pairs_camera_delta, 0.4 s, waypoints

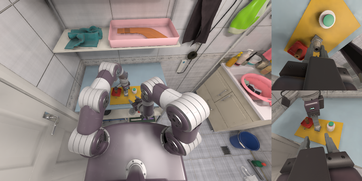R -21 75 837, -46 -33 82, 85 -45 29, 54. L -96 4 954, 0 54 84, 54 71 -45, 24. Base. Camera 1715, 0 -53 -85

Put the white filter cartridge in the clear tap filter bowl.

R: position x=+0 y=+0 z=-1 | L: position x=-1 y=+14 z=+20 rotation rx=+0.2 ry=+0.0 rz=+0.0 grip=-24 | base forward=+0 left=+0 turn_left=+0.0
